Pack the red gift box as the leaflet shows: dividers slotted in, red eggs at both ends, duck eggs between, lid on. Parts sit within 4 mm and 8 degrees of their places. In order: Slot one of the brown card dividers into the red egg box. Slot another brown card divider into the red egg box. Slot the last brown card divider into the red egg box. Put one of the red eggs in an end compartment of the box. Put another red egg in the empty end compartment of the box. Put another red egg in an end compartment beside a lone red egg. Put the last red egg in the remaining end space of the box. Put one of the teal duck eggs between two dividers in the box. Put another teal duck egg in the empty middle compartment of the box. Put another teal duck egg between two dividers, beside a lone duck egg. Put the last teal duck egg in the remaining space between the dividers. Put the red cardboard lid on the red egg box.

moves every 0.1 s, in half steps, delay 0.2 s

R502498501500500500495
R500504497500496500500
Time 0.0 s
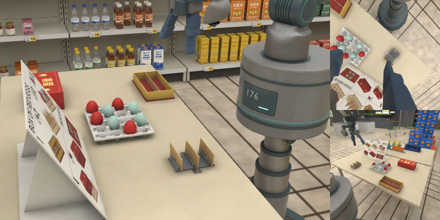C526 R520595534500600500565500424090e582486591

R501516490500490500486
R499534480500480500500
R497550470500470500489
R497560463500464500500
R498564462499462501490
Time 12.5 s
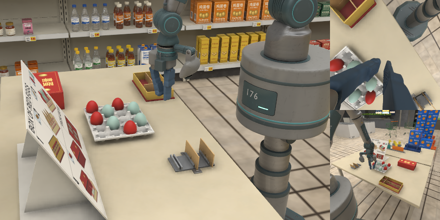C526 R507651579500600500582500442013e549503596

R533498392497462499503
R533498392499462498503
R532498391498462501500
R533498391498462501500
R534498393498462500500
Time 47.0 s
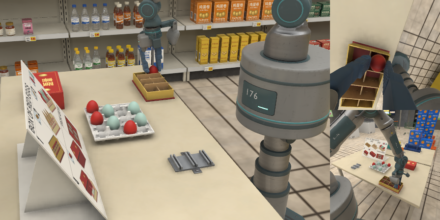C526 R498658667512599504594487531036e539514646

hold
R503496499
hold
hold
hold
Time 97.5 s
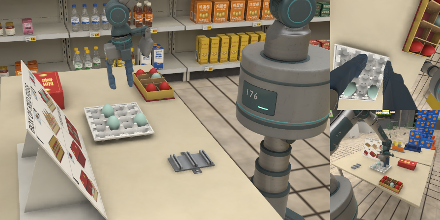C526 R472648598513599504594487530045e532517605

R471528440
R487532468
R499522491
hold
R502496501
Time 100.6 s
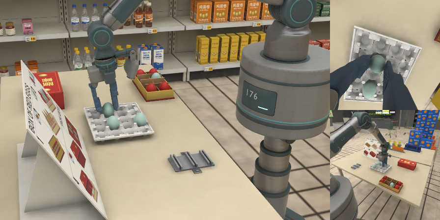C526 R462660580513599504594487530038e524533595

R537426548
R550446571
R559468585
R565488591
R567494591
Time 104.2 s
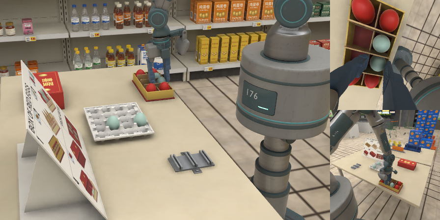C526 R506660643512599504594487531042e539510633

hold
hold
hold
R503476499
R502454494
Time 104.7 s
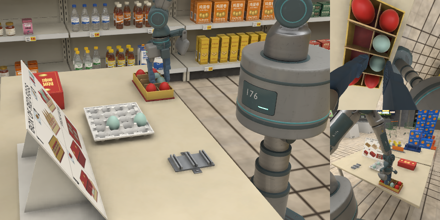C526 R506660643512599504594487531042e539510633

R497438472
R492442442
R485460413
R482480397
R481492388
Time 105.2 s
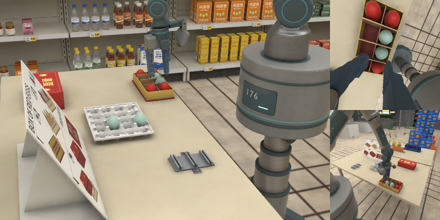C526 R505649636512599504594487531042e545504628

R482496386498502499503
R482498386
R481498386
R481498386
R481498386
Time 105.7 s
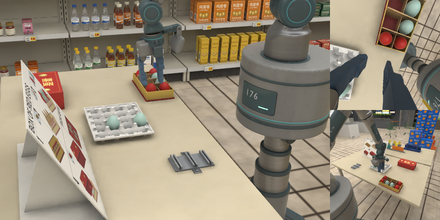C526 R499648607513599504594487530045e544504612

R481498386
R481500386
R481506391
R483516398
R489528427
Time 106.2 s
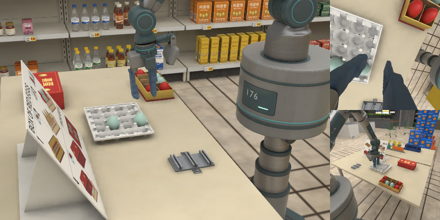C526 R494648578513599504594487530045e542509596

R494534460
R498524487
R501508498
hold
hold
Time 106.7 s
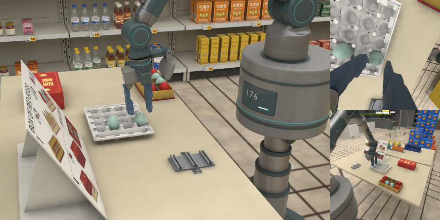C526 R491655565513599504594487530045e539516586

R500508500
R498520499
R498526499
R498524499
R500522500
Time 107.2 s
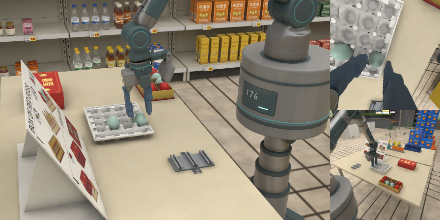C526 R490657565513599504594487530045e538518586

R500518500
hold
hold
hold
R502498501502500501488
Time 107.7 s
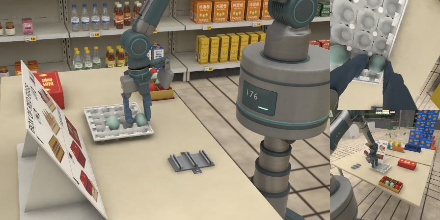C526 R490662565513599504594487530045e535522585

hold
hold
hold
hold
hold
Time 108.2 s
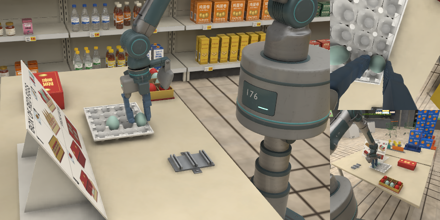C526 R490662565513599504594487530038e535522585

R504496499500500500494
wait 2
R502498501
hold
R502496501
R502492501
R502486501
R502480501
R504462501
R504434501
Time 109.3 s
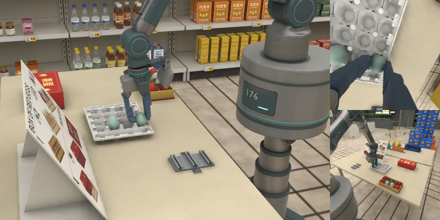C526 R490661565513599504594487530038e535521585

R503418522
R503422560
R502446595
R503468613
R501486618500500500500
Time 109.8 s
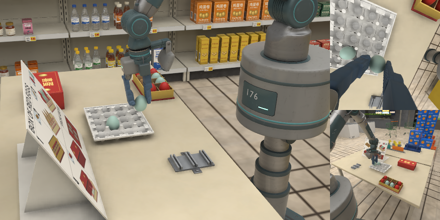C526 R490647570512599504595487530038e542511591

R501494618
R503498619
R503498619
R503498619
R503498619
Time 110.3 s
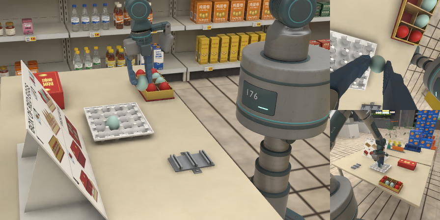C526 R490643600512599503595487530038e543506607

R501498618
R501496618
R501500618
R502504616
R502514597502498501500
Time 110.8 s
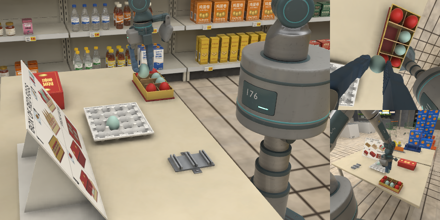C526 R490643630512599503594487530038e543505623

R502526566
R502526532
R501514511
hold
hold
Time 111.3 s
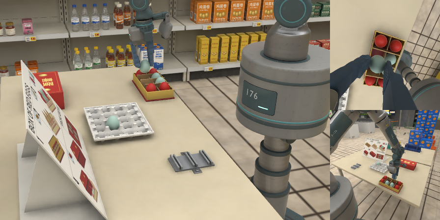C526 R490648651512599504594487531038e540509635

hold
R504510499
R504526499
R504538499
R503538499
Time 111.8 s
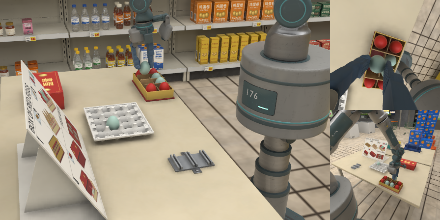C526 R490650652512599504594487531038e540510635

R503530499
R503520499
R502514501
R502512501500500500510
R502508501500500500504
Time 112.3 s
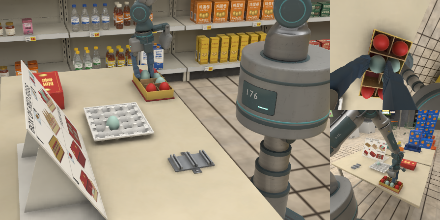C526 R490658651512599504594487531038e535515636

hold
hold
hold
hold
hold
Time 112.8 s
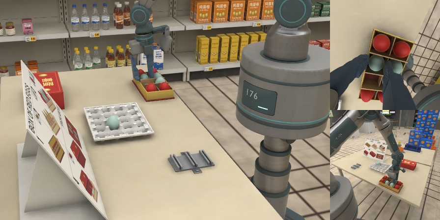C526 R490660652512599504594487531042e534516636

hold
hold
hold
hold
R503474499
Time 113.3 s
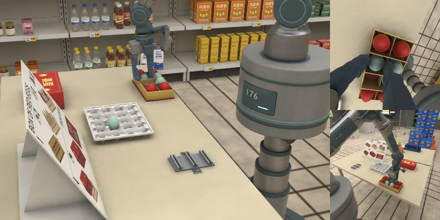C526 R490660652512599504594487531042e534516636

R502450494
R496436469
R491442438
R483460408
R478480391
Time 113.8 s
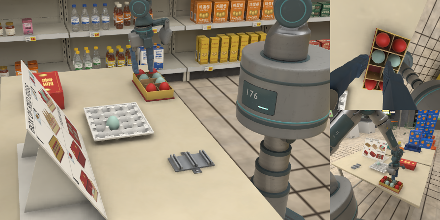C526 R490651648512599504594487531042e538512634

R476494384
R477498382500502500503
R477498382
R478496383
R475498384497500501500
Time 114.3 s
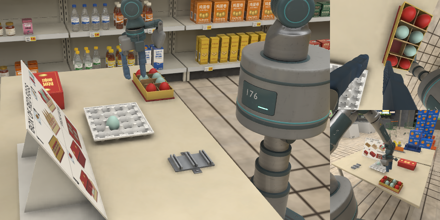C526 R483647620513599505594486530042e537510619

R475498384
R476498382
R478496383
R478496383
R477500385
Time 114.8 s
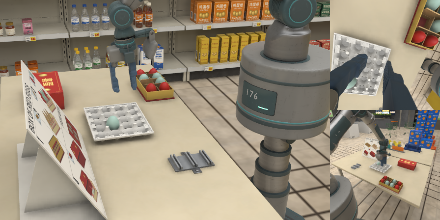C526 R476647590513599505594487530045e535515603

R476508387
R478518394
R487530426
R494536460
R500524487
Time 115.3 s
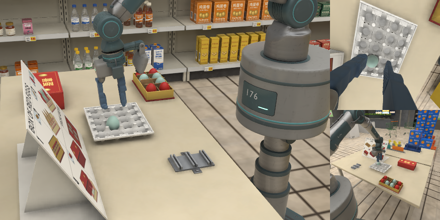C526 R470650561513599505594486530045e532525587

hold
R502498501
hold
hold
hold
R502508501
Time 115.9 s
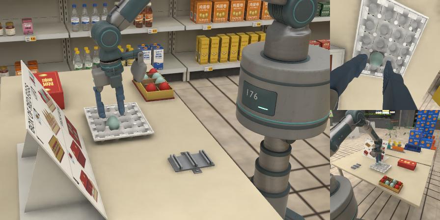C526 R469655558512599504594487530045e530530584

R502520501
R500526500
R500524500
R500520500
R500516500
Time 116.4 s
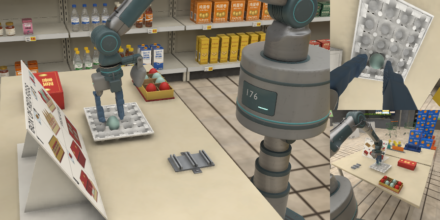C526 R469659558513599504594487530045e529532583

R501508498
hold
R503498499
R504498501500500500488
hold
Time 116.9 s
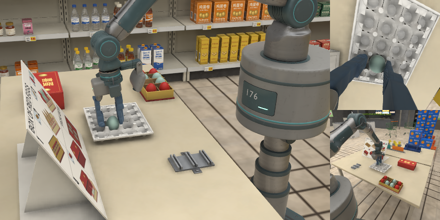C526 R468662558512599504594487530045e527535583

hold
hold
hold
R503496499500500500494
hold
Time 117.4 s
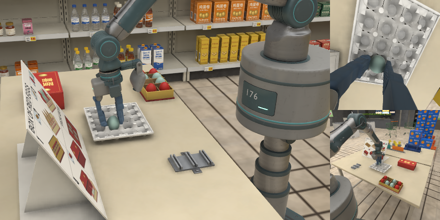C526 R468662558513599504594487530038e527535583

hold
R502494501
R502490501
R502484501
R504476501
R504450501
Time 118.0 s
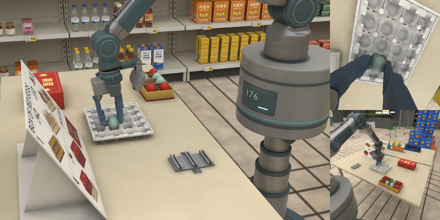C526 R468661558513599504594487530038e528535583

R506422508
R513416536
R525430571
R533456597
R536476609
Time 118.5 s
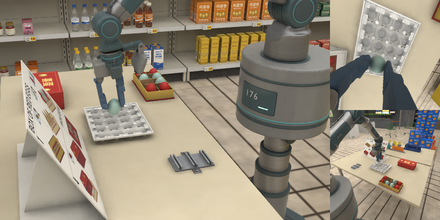C526 R470647563512599504594487530038e532525586

R539492612
R536496613
R539496612
R539496612
R539496612
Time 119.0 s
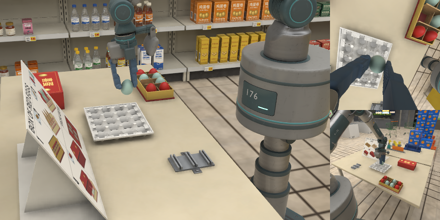C526 R479643591512599503594487530038e537513601

R536498613
R536498613
R537498611
R538502609
R535508604502498501500
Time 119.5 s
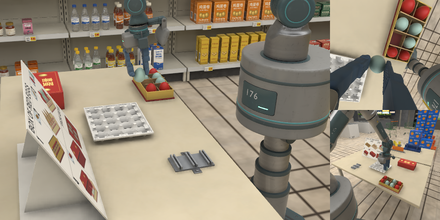C526 R488643620512599503595487530038e541506616

R525520578
R516528546
R509520518
hold
hold
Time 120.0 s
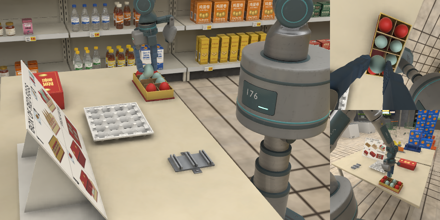C526 R494648639512599504594487531038e542506628

hold
R503512499
R501526498
R503538499
R502538501
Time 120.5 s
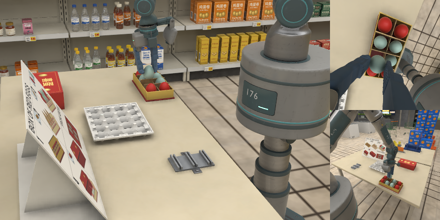C526 R494650639512599504594487531038e541507628

R502530501
R502520501
R503514499
R503512499500500500510
R503506499500500500504
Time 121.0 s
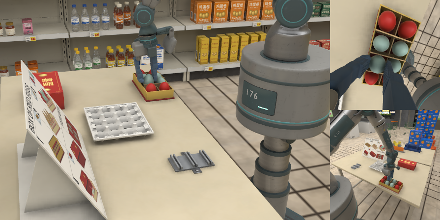C526 R494658640512599504594487531038e536513629

hold
hold
hold
hold
hold
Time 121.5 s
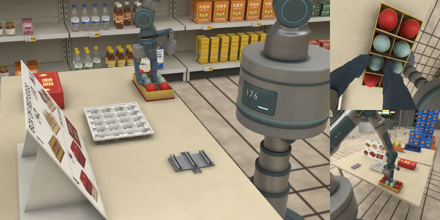C526 R494660639512599504594487531042e535514629

hold
R504480501
R504460501500500500515
R502432501
R503420499500500500528
R503428499
R503448499
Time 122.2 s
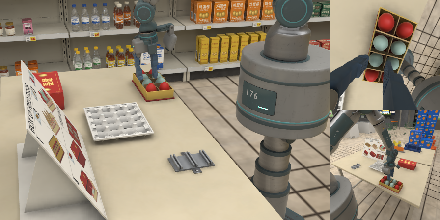C526 R494653640512599504594487531042e539509629

R502472501
hold
hold
hold
B500497500
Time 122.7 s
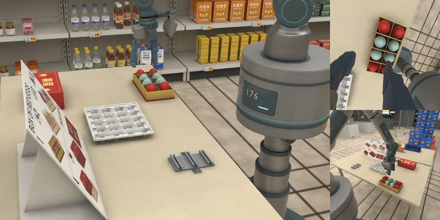C526 R494642640513599504594487531070e545503628

B501489500
B503477500
B505464500
B507453500
B508444500
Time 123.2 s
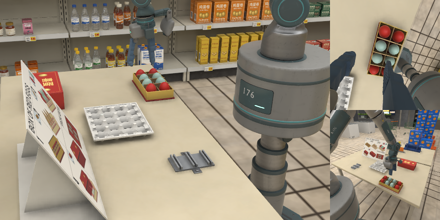C526 R490642643512599504594487531070e542503631

B509438500
B509434500
B509432500
B509432500
B509435500
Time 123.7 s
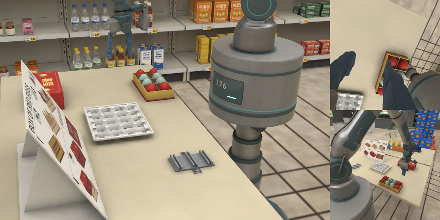C526 R467642664513599504594487531070e520503650

B508441500
B507450500
R505496497 B505460500
B504472500
B502484501
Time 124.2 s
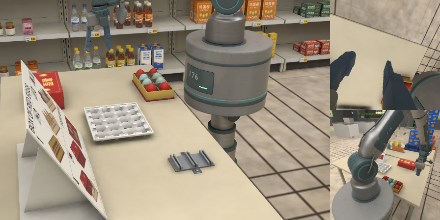C526 R444642684513599504594487531070e497503670

hold
hold
hold
hold
hold
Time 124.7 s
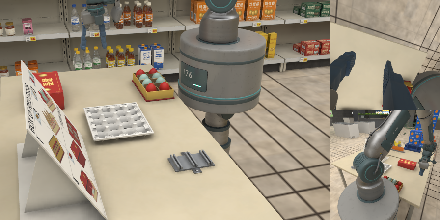C526 R440642687513599504594487531070e491503675

R502502501
R503514499e498520499
R503530499e498536499
R504540499e500546500
R502532501e500538500
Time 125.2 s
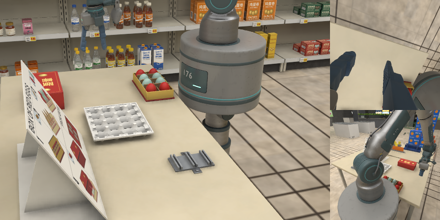C526 R440644687513599504594487531070e491504676

R503518499e500524500
hold
hold
R504498501
hold
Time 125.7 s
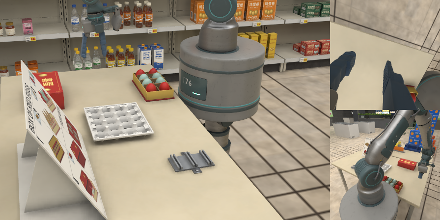C526 R440650687513599504594487531070e491512675

hold
R501494498500504500500
R500490494500510500503
R489488477500520500500
R476492455500530500504
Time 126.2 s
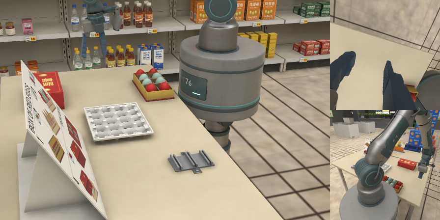C526 R440650687513599504595487529070e491512676

R460496432500534500500
R450496414498534500500
R448496408498532498500
R449496410498534498504
R452498413498536500500
